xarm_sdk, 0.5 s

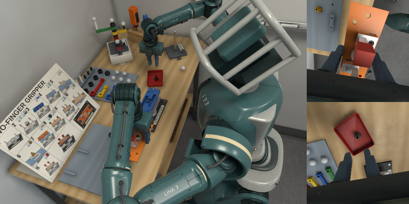R 453 -294 130, 1 0 -100, -100 0 -1, 26. L 309 202 249, 0 0 -100, -100 0 0, 57. Base. Camera 37 580 931, 30 -59 -75, -93 -35 -10
right.set_servo_cartesian([453.4, -293.8, 129.8, -179.4, 0.0, -89.8])
right.set_gripper_position(200)
left.set_servo_cartesian([309.3, 201.8, 248.6, -179.8, 0.3, -89.9])
left.set_gripper_position(443)
base.move(0.0, 0.0, 0.0)

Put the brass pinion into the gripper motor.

right.set_servo_cartesian([461.1, -178.4, 145.3, -179.7, -0.1, -89.8])
left.set_servo_cartesian([309.5, 201.7, 249.0, -179.7, 0.2, -89.9])
left.set_gripper_position(368)
